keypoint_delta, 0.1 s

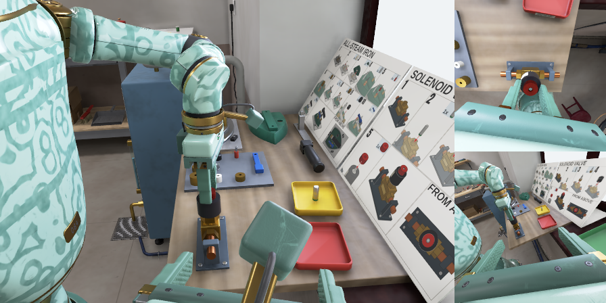R 10 228 218, 16 36 92, 98 4 -19, 110. L -51 343 538, -1 100 -1, -15 -1 -99, 37. Camera 465, -2 45 90, 100 5 0

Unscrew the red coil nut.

R500500500 L499500500474500510527501487
